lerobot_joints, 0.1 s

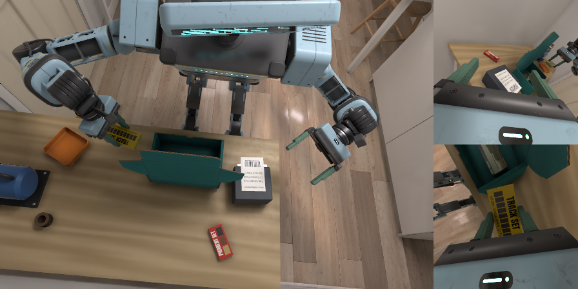R joints 88 71 -31 132 -74 97 -18, 383 -279 150, 7 34 -94, 97 -23 -1, 51. L joints 29 46 29 142 -87 61 2, 428 260 200, 64 -74 -23, -68 -68 29, 110. Torso joints 304. Base. Camera 701 -12 888, -40 3 -92, -10 99 8
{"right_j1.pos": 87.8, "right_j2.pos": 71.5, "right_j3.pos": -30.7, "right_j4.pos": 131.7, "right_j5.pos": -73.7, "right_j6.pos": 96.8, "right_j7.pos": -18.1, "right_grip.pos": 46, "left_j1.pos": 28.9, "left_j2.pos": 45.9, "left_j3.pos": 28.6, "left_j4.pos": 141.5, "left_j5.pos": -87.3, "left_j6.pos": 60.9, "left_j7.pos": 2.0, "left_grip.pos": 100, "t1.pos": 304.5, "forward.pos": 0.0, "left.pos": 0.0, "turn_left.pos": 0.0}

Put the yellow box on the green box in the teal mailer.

{"right_j1.pos": 93.0, "right_j2.pos": 60.0, "right_j3.pos": -34.5, "right_j4.pos": 134.2, "right_j5.pos": -76.4, "right_j6.pos": 100.0, "right_j7.pos": -11.7, "right_grip.pos": 41, "left_j1.pos": 28.8, "left_j2.pos": 45.9, "left_j3.pos": 28.7, "left_j4.pos": 141.5, "left_j5.pos": -87.2, "left_j6.pos": 60.9, "left_j7.pos": 2.0, "left_grip.pos": 100, "t1.pos": 304.4, "forward.pos": -0.1, "left.pos": 0.1, "turn_left.pos": 0.0}
